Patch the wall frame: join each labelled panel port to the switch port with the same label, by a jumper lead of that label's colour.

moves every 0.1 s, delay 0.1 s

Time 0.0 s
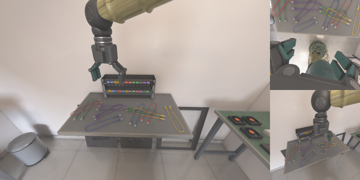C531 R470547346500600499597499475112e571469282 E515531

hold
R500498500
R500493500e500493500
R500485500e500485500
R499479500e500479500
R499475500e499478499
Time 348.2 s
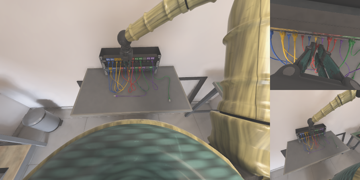C554 R483625401501598519599501488011e573500346 E497554

hold
hold
hold
hold
hold
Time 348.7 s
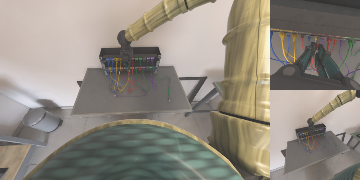C554 R483625401501598519599501488011e573501346 E497554

hold
R499500501
R499500502500499500500
R500500502
R500500503
R500500503
R499500502
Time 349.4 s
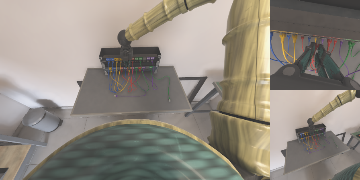C554 R483625403501598519599501489011e573501347 E497554

R499500502
R500499503
R500500500
hold
hold
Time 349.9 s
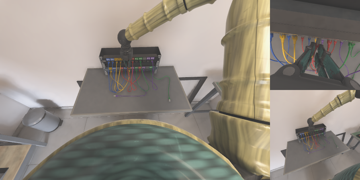C554 R483625403501598519599501489011e573501347 E497554

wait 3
R499500500
R498501499
R497502499
R497502500
hold
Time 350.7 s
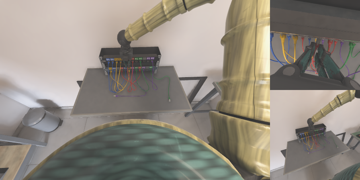C554 R483626403501598519599501489011e572501347 E497554

R499501501499499500500
R500500502496496500500
R502498503493493501500
R503497504491490501500
R504496504490489501500
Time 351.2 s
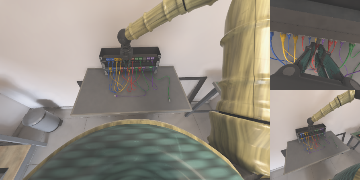C554 R483625403501599514600500493011e574504348 E497554

R502497502493493500500
R501499501
hold
hold
hold
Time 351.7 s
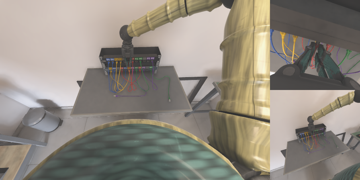C554 R484624404499600504600501503011e578509350 E497554

R500498503496498500500
R501497505494497500500
R501498507496498500500
R500499507e501506503
R499500507501500500500
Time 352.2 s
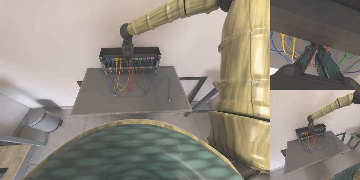C554 R484623405499600497600501506011e579513352 E497554

R499500509503500500500
R500500510
R500500511
hold
R500499506
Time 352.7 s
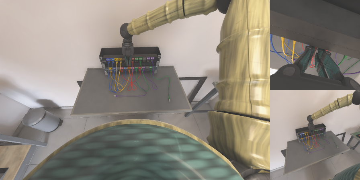C554 R484623407500600498600500506011e578513353 E497554

R500499502
R500499498
R500499497
hold
hold
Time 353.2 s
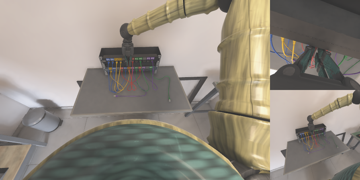C554 R484623406499600500600501506011e579512351 E497554

R500499499
hold
hold
hold
R500500499
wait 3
R500500499500500500510
R500500499500500500508
hold
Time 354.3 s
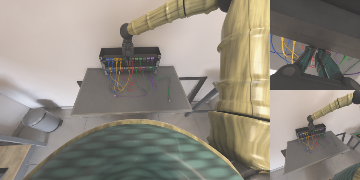C554 R484624407499600500600501506017e579512352 E497554

R500499500
R500497499
R500487495
R500478486500499500507
R497479467500493499500e509483488
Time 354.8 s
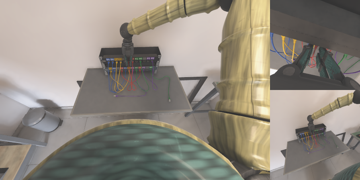C554 R484622406499600500600501506019e579511351 E497554

R493488451500485498500e508484489
R487498444501473497500e500488492
R482505442501463496500e492492497
R479508441501459495500e487495500
R478507442502459496500e484495500
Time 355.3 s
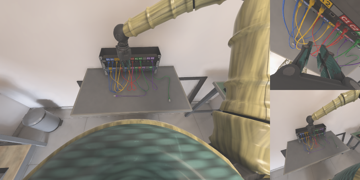C554 R479617378504600503587495549026e578502346 E497554

R479507441503459497500e483495500
R479508441503459497500e480495501
R480514443504459497500e476498503
R481524448504462498500e472504506
R486542464502472499500e470516513
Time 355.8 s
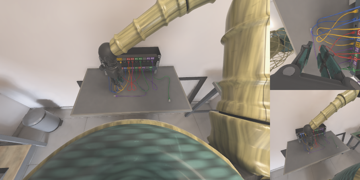C554 R470622350504599512535487593026e569500346 E497554

R492558480501482500500e469528519
R497566493500490500500e471536522
R500563501500495500500e476537521
R500547513500498501500e487531516
R499529522500499501500e497522511
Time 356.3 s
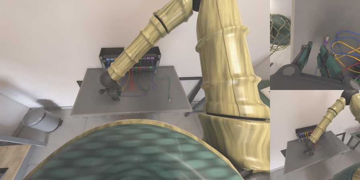C554 R466651339501599516503484599026e553514355 E497554

R500514526e503513506
R500506523e505508503
R499501517e504504501
R499500511e503503501
R499500507
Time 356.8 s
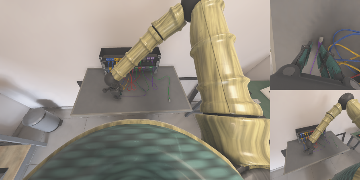C554 R465659351500599515502485599026e554521359 E497554

R500500506
R500500504
R500500502
hold
hold
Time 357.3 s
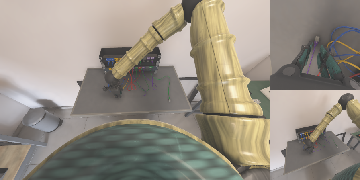C554 R465659353500599516502484599026e554522359 E497554

R500505500500498500493
R500510500500497500500
R500512501500497500500
R500510501501497500500
R500505500
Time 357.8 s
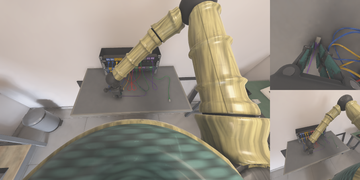C554 R465663354499599516498484599019e553524360 E497554

hold
R499502500500500500481
hold
hold
R500501500
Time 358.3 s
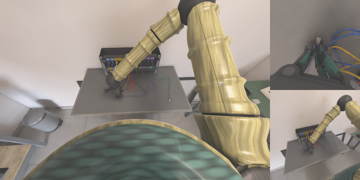C554 R465664354499599516497484599012e552524360 E497554

hold
hold
hold
R500499499
R500493491e502496499
R501485481500502500500e503490496
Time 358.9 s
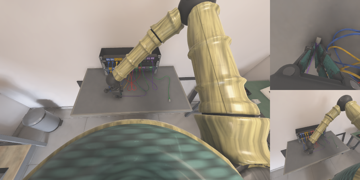C554 R465664353499599516497484599012e553524360 E497554

R507478470500506500500e504481492
R516474465500512501500e511478490
R530466478500521503500e532472486
R544458496501529504500e553468480
R551453506501533504500e563467474
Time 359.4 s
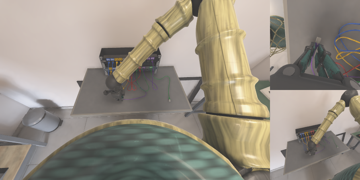C554 R473652341500598517515483597012e560514355 E497554

R552453508501534503500e563468469
R550455513502535503500e560471466
R549459522503536502500e556475465
R548466535504536502500e548483468
R545473545504535501500e539490474
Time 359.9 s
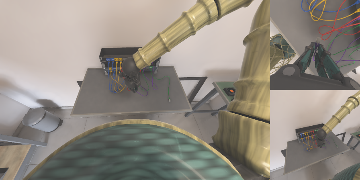C554 R501626349505598520575483564012e598497336 E497554

R539482555503533500500e525497485
R532489561504531500500e513501494
R528494565504528500500e505504501
R527497564504526499500e499506506
R521503557504523499500e492508511
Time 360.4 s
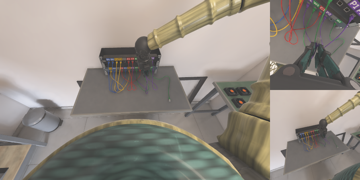C554 R518619376515597520597482517012e606497332 E497554

R514509548503520499500e487509514
R506512536503514499500e486510514
R502512525502509499500
R500509516
R500504511501502500500
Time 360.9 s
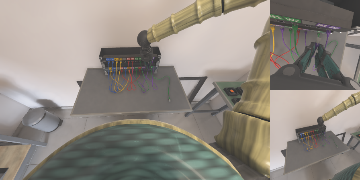C554 R524624400523596518597480485012e599503340 E497554

R499501508
R499501506
R499500504
R500500502
R500500501
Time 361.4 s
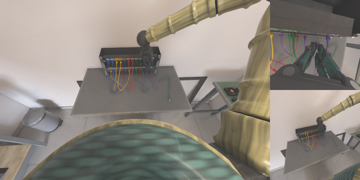C554 R524624403523595519597480484012e598503340 E497554

hold
hold
hold
R500500500500500503500
R500500500501499505500
R500500500501499504500
